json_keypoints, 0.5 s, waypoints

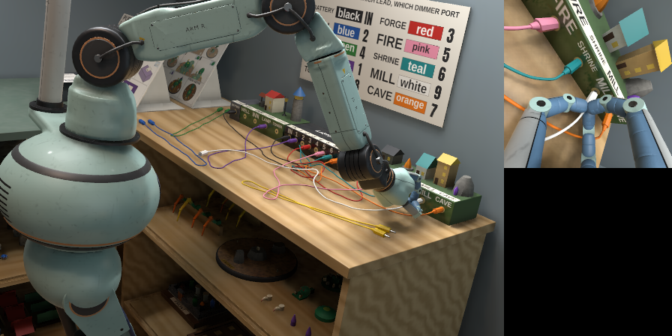R 624 -322 32, 86 7 -50, 32 -84 44, 2, tips 0 -9 133, 5 4 132, -9 6 134. Base. Camera -437 -1158 539, 54 77 -34, 84 -54 11
{"arm": {"points": [520.3, -330.4, 91.6, 620.6, -313.1, 27.0, 627.4, -331.2, 36.4], "thumb": [0.0, -9.0, 133.3], "index": [5.5, 3.5, 131.8], "middle": [-8.8, 6.3, 133.6]}, "base": [0.0, 0.0, 0.000]}

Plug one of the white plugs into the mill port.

{"arm": {"points": [533.9, -329.6, 90.9, 634.4, -312.9, 26.8, 640.8, -329.7, 35.5], "thumb": [0.0, -2.2, 128.8], "index": [1.1, 0.4, 128.0], "middle": [0.2, 0.2, 127.2]}}
